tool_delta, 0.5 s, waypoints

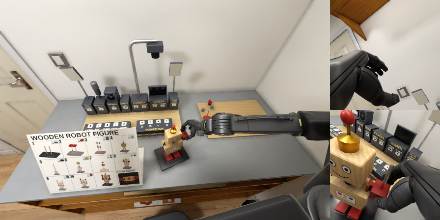R 96 542 331, -37 92 -16, -37 2 93, 24, tips 13 20 104, 21 57 105, 6 57 105, -9 36 47, -18 35 43. L -441 170 243, 1 59 80, 26 77 -58, 50, tips 13 -8 104, 17 -71 106, 3 -70 105, -11 -71 102, -23 -72 92. Base. Head -12 48. Camera 1541, 0 74 67, 100 0 0

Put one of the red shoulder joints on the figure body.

R496499512500500500485t503525491i498488496m499490496r500499499l500500500 L500500500t500500500i500500500m500499500r500500500l500500500 B500500500
